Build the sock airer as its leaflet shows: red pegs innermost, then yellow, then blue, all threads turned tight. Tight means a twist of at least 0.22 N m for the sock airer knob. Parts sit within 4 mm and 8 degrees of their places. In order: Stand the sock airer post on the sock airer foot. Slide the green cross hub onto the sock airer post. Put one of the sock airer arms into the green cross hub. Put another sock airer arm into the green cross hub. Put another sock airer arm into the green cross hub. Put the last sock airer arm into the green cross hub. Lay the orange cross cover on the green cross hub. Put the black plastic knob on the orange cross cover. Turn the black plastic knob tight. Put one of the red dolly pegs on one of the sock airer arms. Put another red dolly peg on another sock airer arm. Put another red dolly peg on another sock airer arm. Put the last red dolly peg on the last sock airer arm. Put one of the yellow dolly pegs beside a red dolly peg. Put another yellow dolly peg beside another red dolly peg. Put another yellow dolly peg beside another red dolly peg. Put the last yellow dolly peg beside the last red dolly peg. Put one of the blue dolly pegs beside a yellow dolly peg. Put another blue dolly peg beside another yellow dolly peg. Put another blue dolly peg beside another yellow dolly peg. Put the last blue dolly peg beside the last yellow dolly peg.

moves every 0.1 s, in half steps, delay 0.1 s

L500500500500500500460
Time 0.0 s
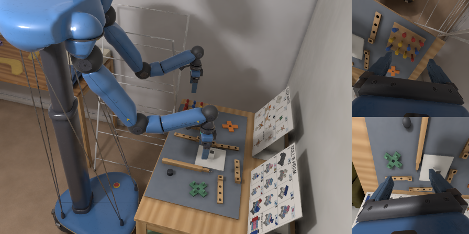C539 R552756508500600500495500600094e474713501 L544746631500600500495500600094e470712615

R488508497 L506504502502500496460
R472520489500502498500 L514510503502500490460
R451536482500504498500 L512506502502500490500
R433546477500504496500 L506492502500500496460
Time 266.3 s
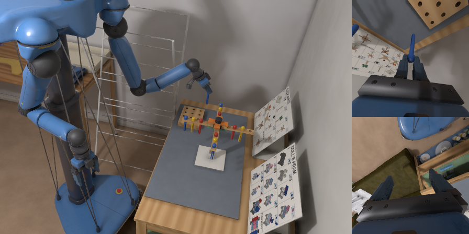C539 R420775474511599492558500581094e348716525 L570742618553583519464501593018e467727595

L557454418500518498500
L557454416500518498500
L555454416500518498500
L551456416500518498500
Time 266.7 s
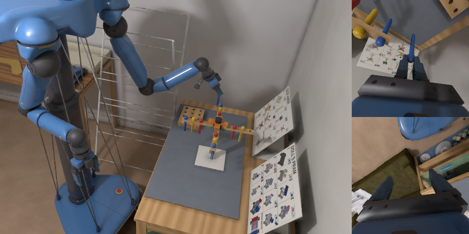C539 R420775474511599492558500581094e348716525 L582732600556582512477501597018e479723592

L548456414500518498500
L546456412500518500500
L544456410500518502500
L542456410500518502500
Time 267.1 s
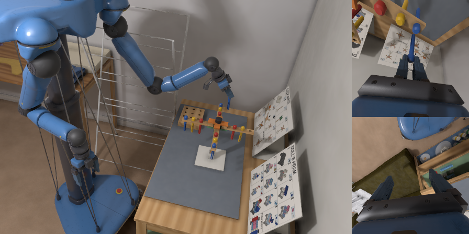C539 R420775474511599492558500581094e348716525 L593722581558581505490501600018e491716585

L540458408500518502500
L538458408500518502500
L538460406500518502500
L538464406500518504500
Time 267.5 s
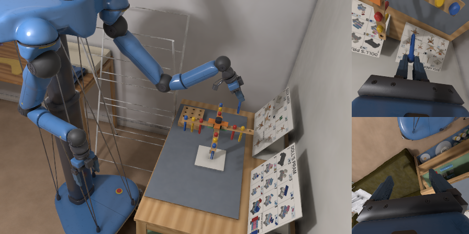C539 R420775474511599492558500581094e348716525 L602713560556583498504500600018e502705577

L538474406500518504500
L536486410500518502500
L529506427500514502500
L522524449500510502500
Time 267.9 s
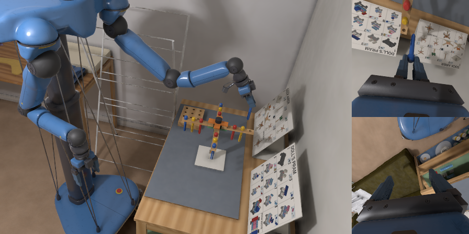C539 R420775474511599492558500581094e348716525 L611708540553584491518500598018e511692568

L513532473
L504530490
L500524498
L498516500
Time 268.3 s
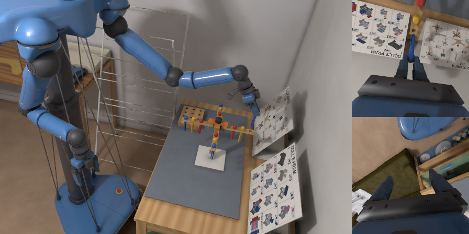C539 R420775474511599492558500581094e348716525 L614713532552585488522500598018e512689565

L500510500
L500506500
hold
hold
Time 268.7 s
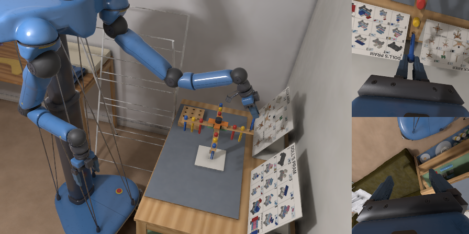C539 R420775474511599492558500581094e348716525 L614716532552585488522500598018e511690565

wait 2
L500506502
L500512502498502500500
L500514500
L502512500500500500500
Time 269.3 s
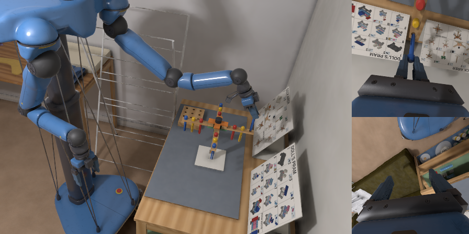C539 R420775474511599492558500581094e348716525 L614718533552585488522501597018e511690566

L506518498502500502500
L512522498500500504500
L510518498500500504500
L504514500
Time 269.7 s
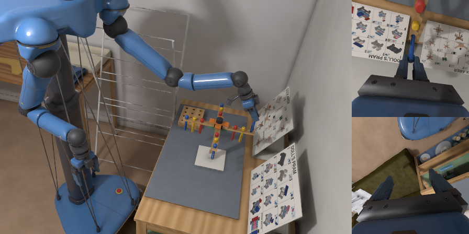C539 R420775474511599492558500581094e348716525 L615721532551585488522501597018e512689565

hold
hold
hold
L500538500
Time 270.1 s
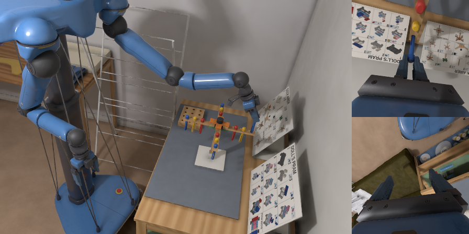C539 R420775474511599492558500581094e348716525 L616722532550586488522501597018e513688565

L498566500
L496580502
L498580502
L498570502
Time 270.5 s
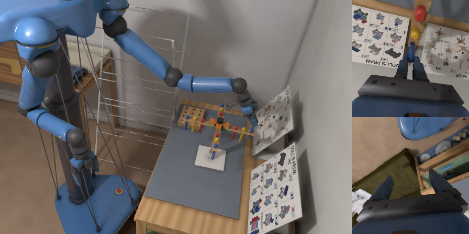C539 R420775474511599492558500581094e348716525 L616729532551585488522501597018e511690566

L498556502
L498536502
hold
hold
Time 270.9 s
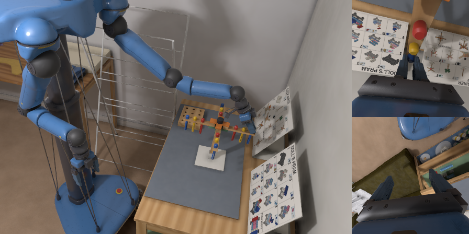C539 R420775474511599492558500581094e348716525 L616740532551585488522501597018e511691566

L492502502500500500500
L486490505500500498500
L488490500500502498500
L494494498500502500512
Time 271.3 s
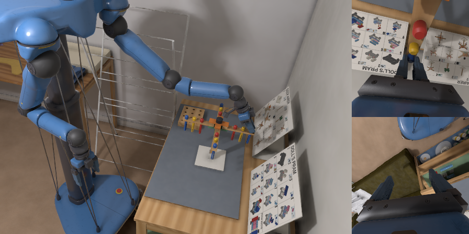C539 R420775474511599492558500581094e348716525 L614739532552585487522501597018e509695567

L498496498500502500500
hold
hold
L500500500
